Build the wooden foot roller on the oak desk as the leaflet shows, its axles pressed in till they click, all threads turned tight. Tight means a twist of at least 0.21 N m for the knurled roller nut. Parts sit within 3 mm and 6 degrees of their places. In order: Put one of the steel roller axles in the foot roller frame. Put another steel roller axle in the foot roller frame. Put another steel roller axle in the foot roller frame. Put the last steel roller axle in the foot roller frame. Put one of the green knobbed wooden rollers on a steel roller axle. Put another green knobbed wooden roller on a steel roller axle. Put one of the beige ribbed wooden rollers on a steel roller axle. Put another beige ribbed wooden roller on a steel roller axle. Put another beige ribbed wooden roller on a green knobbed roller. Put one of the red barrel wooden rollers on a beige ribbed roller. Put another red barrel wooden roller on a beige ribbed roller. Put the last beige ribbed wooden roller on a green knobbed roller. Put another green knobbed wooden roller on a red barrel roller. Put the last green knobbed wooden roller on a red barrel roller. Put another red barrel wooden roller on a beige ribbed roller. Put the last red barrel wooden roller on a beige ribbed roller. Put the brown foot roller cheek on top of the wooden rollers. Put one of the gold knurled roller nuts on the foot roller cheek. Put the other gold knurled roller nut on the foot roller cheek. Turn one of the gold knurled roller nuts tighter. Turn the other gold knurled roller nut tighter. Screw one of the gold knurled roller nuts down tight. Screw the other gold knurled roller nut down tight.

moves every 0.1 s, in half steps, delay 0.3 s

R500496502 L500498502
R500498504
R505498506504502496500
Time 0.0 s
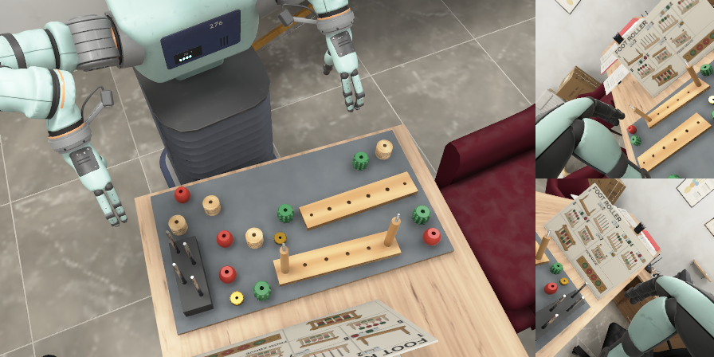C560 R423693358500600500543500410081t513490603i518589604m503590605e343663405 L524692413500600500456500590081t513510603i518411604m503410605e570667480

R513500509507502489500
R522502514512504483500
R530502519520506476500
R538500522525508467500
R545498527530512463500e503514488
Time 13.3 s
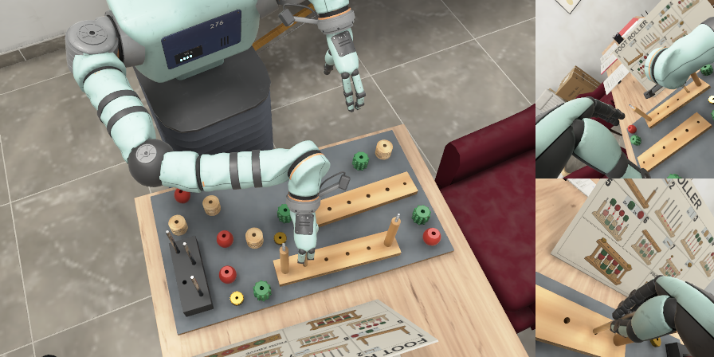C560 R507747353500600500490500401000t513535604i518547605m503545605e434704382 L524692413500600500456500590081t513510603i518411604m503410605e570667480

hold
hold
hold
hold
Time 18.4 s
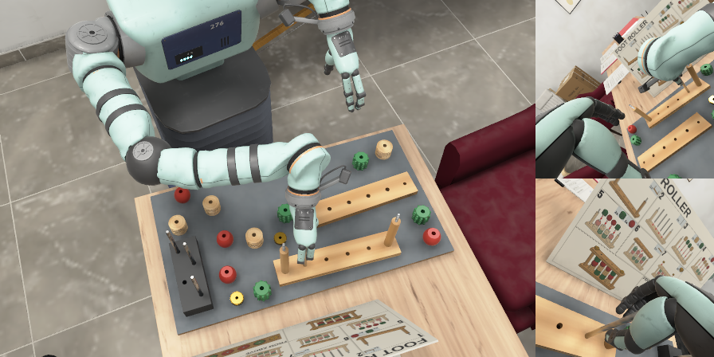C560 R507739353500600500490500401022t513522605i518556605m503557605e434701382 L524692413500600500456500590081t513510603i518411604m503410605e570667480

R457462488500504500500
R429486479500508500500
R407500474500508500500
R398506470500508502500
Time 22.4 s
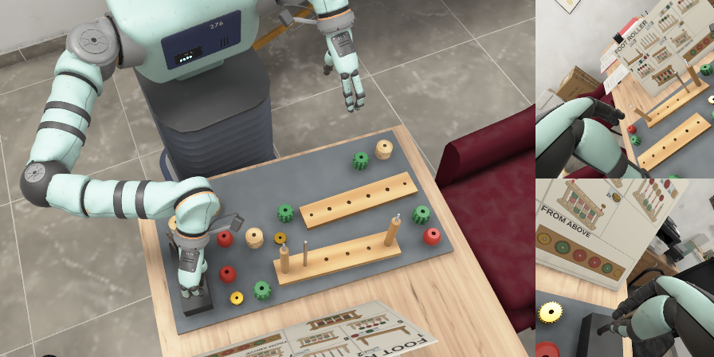C560 R453745336500600500473500404000t513534605i518547606m503545606e385703373 L524692413500600500456500590081t513510603i518411604m503410605e570667480

R568492473500496500500
R585504471498494500500
R592510478498494500500
R595510488498494498500
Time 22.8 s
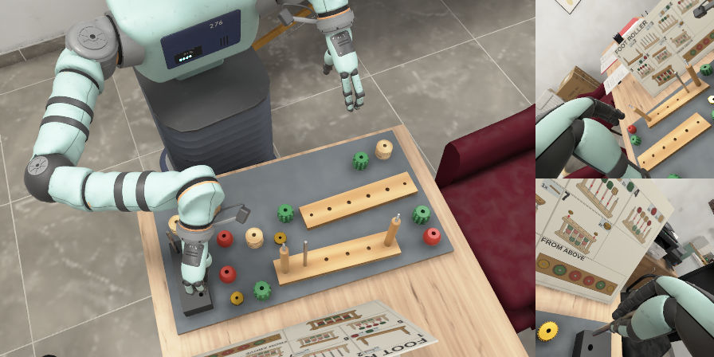C560 R459734333500600500474501403000t513534605i518547606m503545606e392698372 L524692413500600500456500590081t513510603i518411604m503410605e570667480

R595512502498492498500
R594512514498492498500
R591512529498492498500
R587514543498492498500
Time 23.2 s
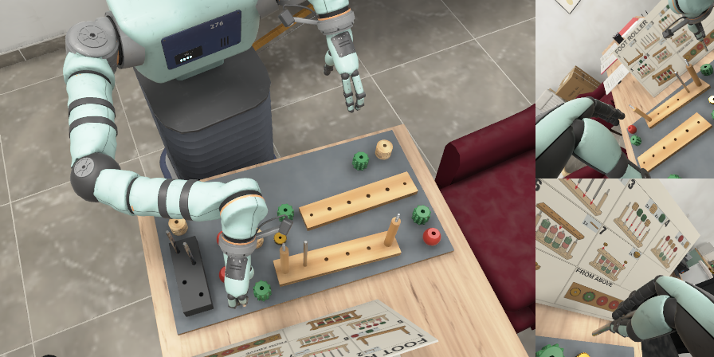C560 R479736327500600501478501402000t513534605i518547606m503545606e413700374 L524692413500600500456500590081t513510603i518411604m503410605e570667480

R580512556498492498500
R571510565498492500500
R562510574500494498500
R554510577500494498500
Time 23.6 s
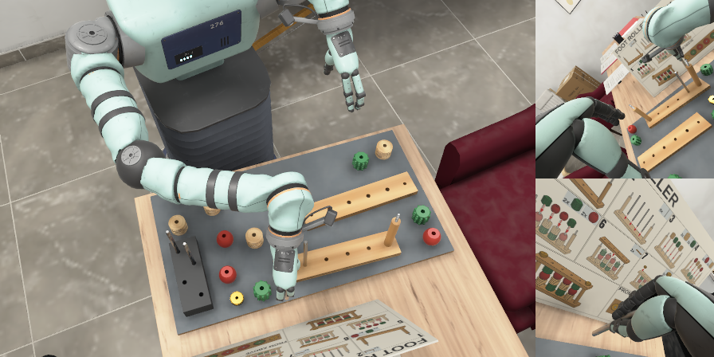C560 R500739333500600501484501401000t513534605i518547606m503545606e432701381 L524692413500600500456500590081t513510603i518411604m503410605e570667480

R541506566
R525502550500498500500
R511500529
hold
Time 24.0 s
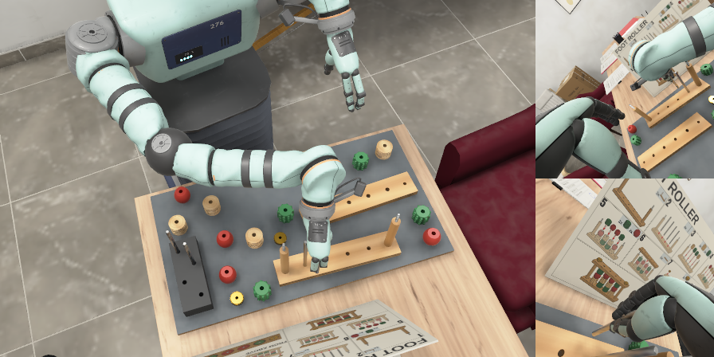C560 R515742349500600500489500401000t513534605i518547606m503545606e443703388 L524692413500600500456500590081t513510603i518411604m503410605e570667480

hold
hold
hold
hold
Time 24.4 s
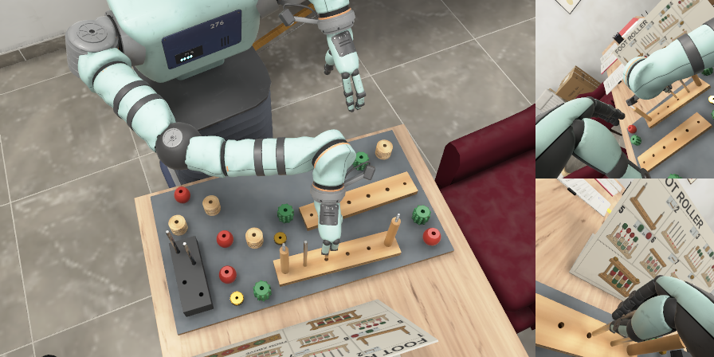C560 R519743356500600500490500401000t513534605i518547606m503545606e446703391 L524692413500600500456500590081t513510603i518411604m503410605e570667480

Rt500505499
R494496501
hold
hold
hold
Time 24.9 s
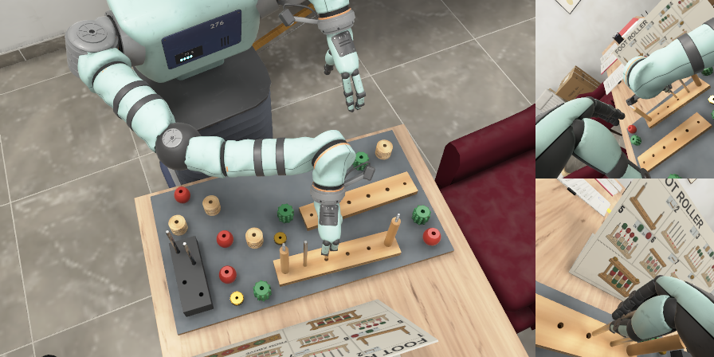C560 R519743356500600500490500401000t513534605i518547606m503545606e446703391 L524692413500600500456500590081t513510603i518411604m503410605e570667480

R503502508
R507506511
R503506508
R496506502
R492508499
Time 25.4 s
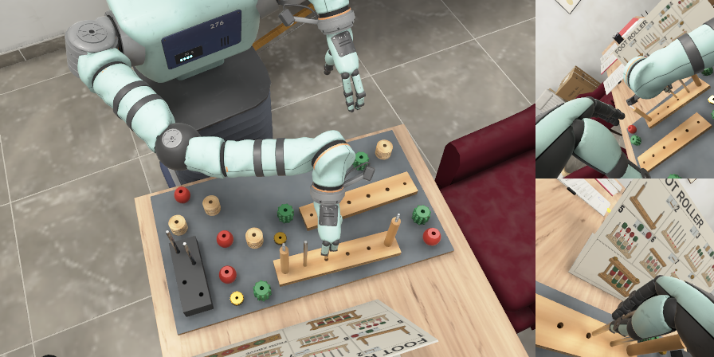C560 R519744356500600500490500401000t513534605i518547606m503545606e446703391 L524692413500600500456500590081t513510603i518411604m503410605e570667480

R492510497
R494510499
R494510503
R496504504
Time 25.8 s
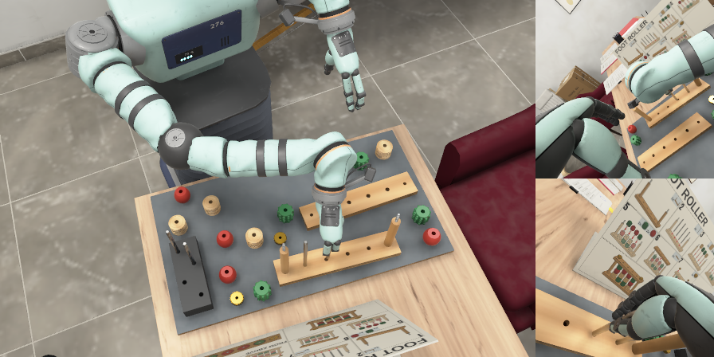C560 R519746356500600500490500401000t513534605i518547606m503545606e447705392 L524692413500600500456500590081t513510603i518411604m503410605e570667480

hold
hold
hold
R494504503t500503499i500498499m500499499
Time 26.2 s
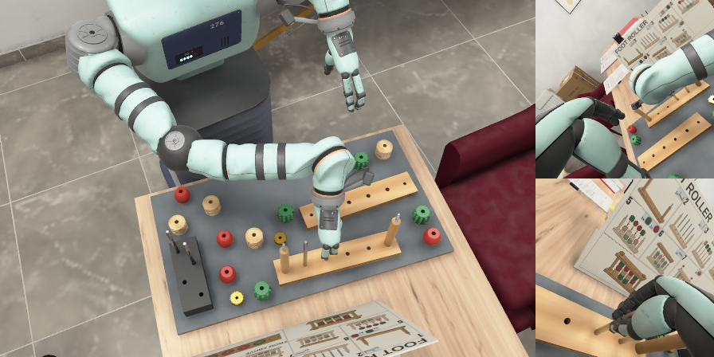C560 R519749356500600500490500401000t513534605i518547606m503545606e446706392 L524692413500600500456500590081t513510603i518411604m503410605e570667480

R492512503t500501500i500499500m500499500
R492514503t500499500i500501500m500501500
R494514501t500498500i500502500m500502500
R496510500t500497500i500503500m500503500
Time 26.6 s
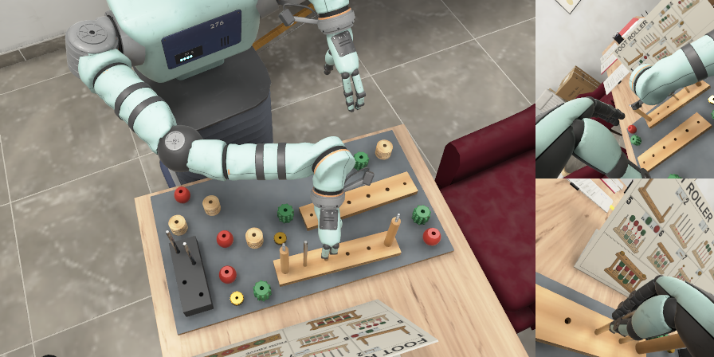C560 R519749356500600500490500401000t513534605i518547606m503545606e446706392 L524692413500600500456500590081t513510603i518411604m503410605e570667480

R498510500t500497500i500504500m500504500
R498510500t500492499i500508500m500509500e502500500
Rt500491499i500508500m500509500e500498500
Ri500505500
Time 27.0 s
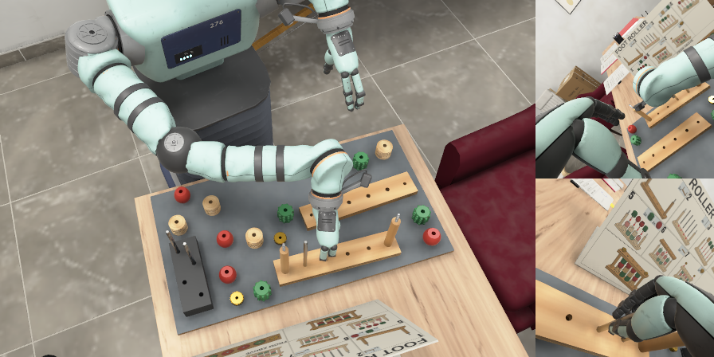C560 R518751356500600500490500401003t513532605i518548606m503547605e446708392 L524692413500600500456500590081t513510603i518411604m503410605e570667480

hold
R496502504
R496478504
R496448502i499500500
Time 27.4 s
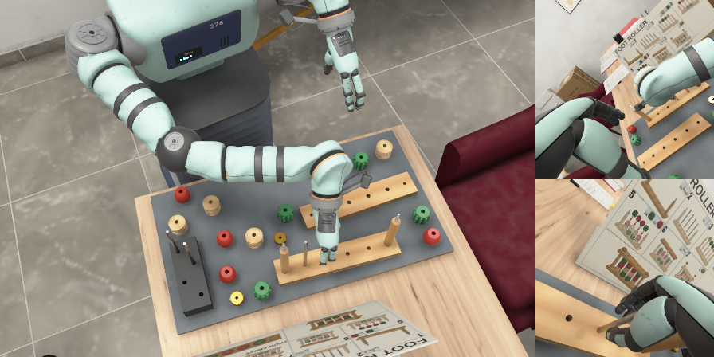C560 R518752356500600500490500401020t513523604i518556606m503556605e446707391 L524692413500600500456500590081t513510603i518411604m503410605e570667480

R496418500
R494398503
R492394505
R488402503
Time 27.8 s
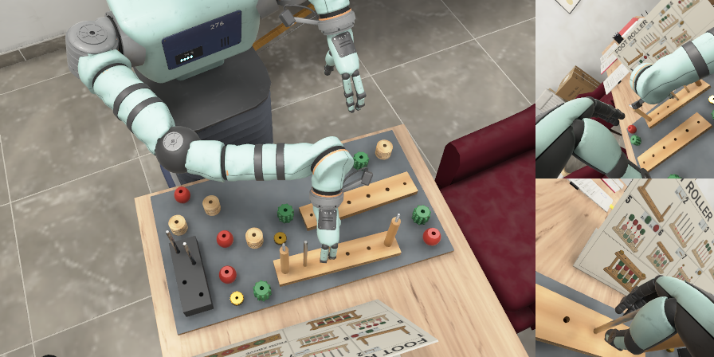C560 R518747356500600500490500401022t513522604i518557606m503557605e446705391 L525692413500600500456500590081t513510603i518411604m503410605e570667480

R474428501500498500500
R456454501 L496498496500502500500t500498501i500502501m500503500
R428478499500498500500e433496455 L482504482500508500500t500492501i500508501m500508500
R405494500500496500500 L468512463500516500500t500489501i500511501m500512500
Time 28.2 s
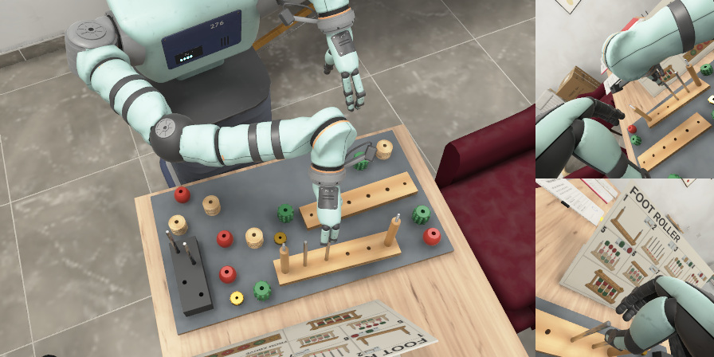C560 R517725356500600500490500401022t513522604i517557606m503557605e446694390 L524692413500600500456500590081t513510603i518411604m503410605e570667480

R394500501502496500500 L452520443500524498500t500487500i500512500m500512500
R392500501502496502500 L440526430500532500500t500489500i500511500m500512500
R392502501502496502500e394484471 L436528426498536500500t500488500i500511500m500512500
R394502501502496502500 L432528429498536500500t500486500i500511500m500512500
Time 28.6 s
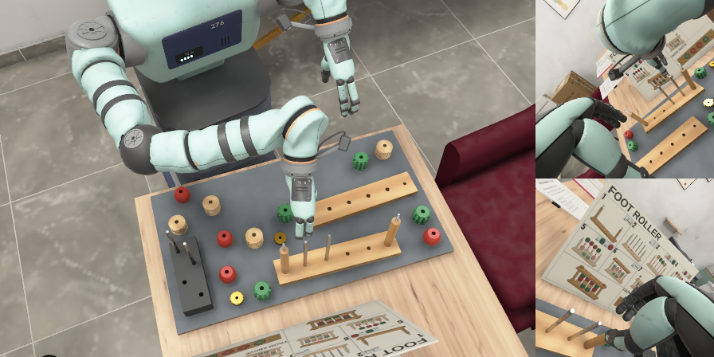C560 R503719356501600499492499400022t513522604i517557606m503557605e431692380 L521694408500600500462500593072t513503605i518419606m503418605e569669475

R394500501502496502500 L428530431498536500500t500488500i500511500m500512500
R394500501502496502500 L427530433498536500500t500493500m500507500
R394502503502496502500 L425530437498536500500t501491498i500507499m500504499e449560431
R394502503502496502500 L421530440498536500500t500500499i500503500m500502500e443562436
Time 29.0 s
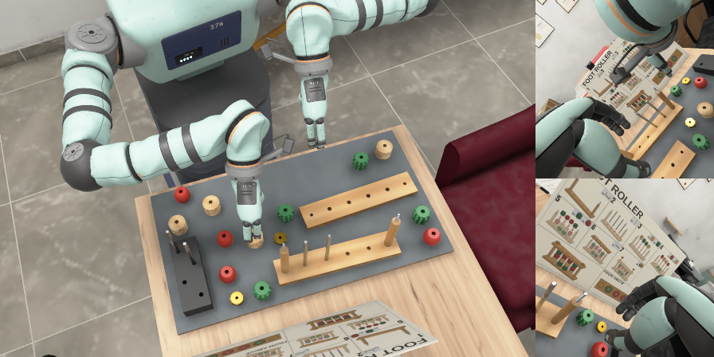C560 R480720355501600499496499400022t513522604i517557606m503557605e407690373 L508700392500600501487499599042t513488605i518433606m504433605e563677457

R394500501500496502500 L420530444498536500500t500499500i500501500m500501500
R394500501500496502500e397512531 L418530446498538500500t501487497i500510498m500505499
R394500503502496502500e396512541 L416528450498538500500t500501501i500501500m500502500
R396500503502496502500e395504551 L415530455496536502500t500498500i500503500m500502500
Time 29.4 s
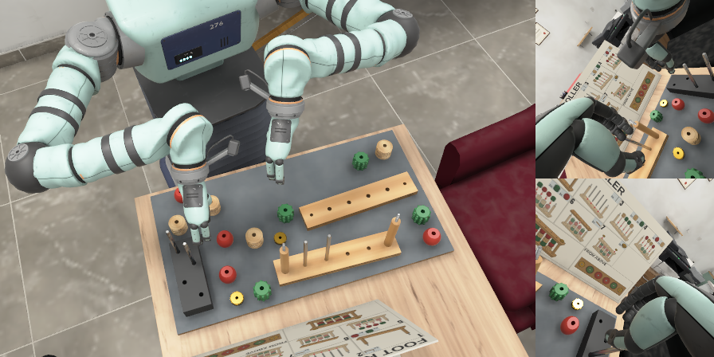C560 R456720355501600500500500400022t513522604i517557606m503557605e382690374 L492708377500600501515499599024t513478604i518442605m504441605e551689441

R396502501500496502500e400500561 L413532457496536502500t499505502i500496501m500499501
R396502501500496502500e403490574 L411530459498536500500
R398500501502496500500e407456592 L410526463498536500500
R402498502502496500500 L412524469498534500500
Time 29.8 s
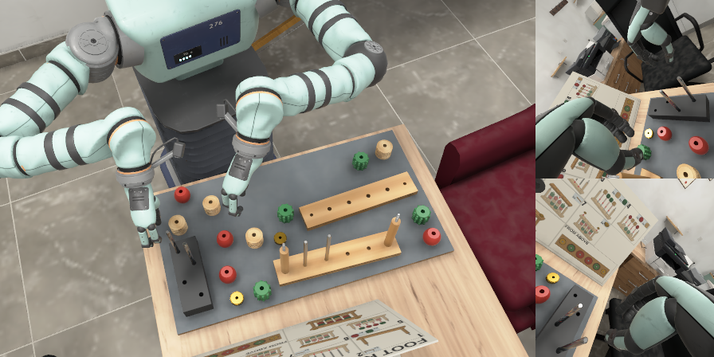C560 R433721355501600500503500400022t513522604i517557606m503557605e358691383 L473715365500600501542499591019t513476604i518446605m504444605e535697431

R422496504500496502500 L429522479498526500500
R448494503 L452514487498518502500
R476496502 L477506492498510502500
R494496501500500500500
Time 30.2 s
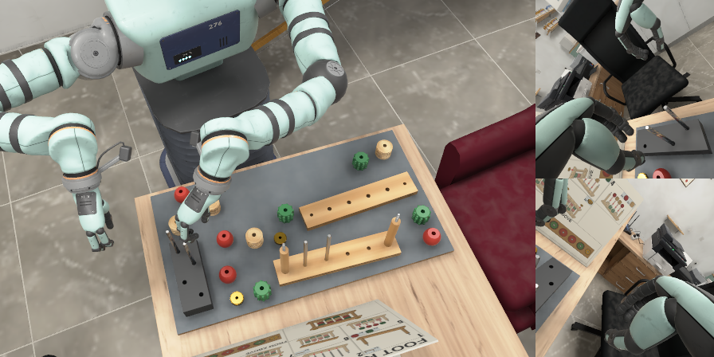C560 R410722354501600501506501400022t513522604i517557606m503557605e337680404 L453722355501600501565499576022t513478605i518444605m504443605e515700424

hold
L500496504
hold
hold
